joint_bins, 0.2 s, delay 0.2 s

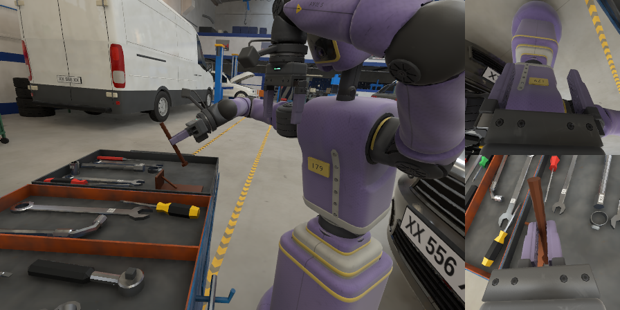R joints 94 101 -74 143 41 -56 -106, 408 -298 810, 87 -12 -49, -20 -97 -11, 11. L joints 142 13 -76 97 131 -105 93, 286 -18 921, -4 0 -100, 0 -100 0, 68. Torso joints 105. Camera 608 306 970, -53 -80 -30, -84 53 7

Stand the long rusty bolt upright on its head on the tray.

143 157 99 118 82 178 140 0 128 128 128 128 128 128 128 255 128
